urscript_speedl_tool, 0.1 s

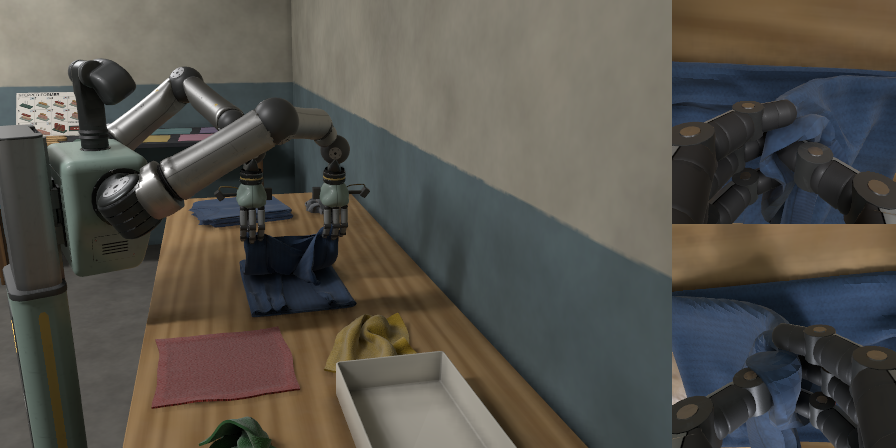R -10 518 1629, -3 99 10, 20 10 -97, 1, tips 0 -5 142, 23 2 144, 0 13 147, -23 4 144. L -227 517 1592, -4 100 -1, -20 0 98, 0, tips 0 4 142, 23 -2 143, 0 -14 147, -23 -4 144. Base. Camera 674, 0 29 96, 100 0 0

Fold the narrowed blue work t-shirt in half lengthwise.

speedl(in_tool([-0.001, 0.087, 0.064, 0.06, 0.00, -0.01]), a=5) # right
rq_move(255) # right
set_thumb([0.000, 0.000, 0.000]) # right
set_index([0.000, 0.000, 0.000]) # right
set_middle([0.000, 0.000, 0.000]) # right
set_ring([0.000, 0.000, 0.000]) # right
speedl(in_tool([-0.003, -0.078, 0.071, 0.00, 0.00, 0.00]), a=5) # left
rq_move(255) # left
set_thumb([0.000, 0.000, 0.000]) # left
set_index([0.000, 0.000, 0.000]) # left
set_middle([0.000, 0.000, 0.000]) # left
set_ring([0.000, 0.000, 0.000]) # left
set_base([0.000, 0.000, 0.00])
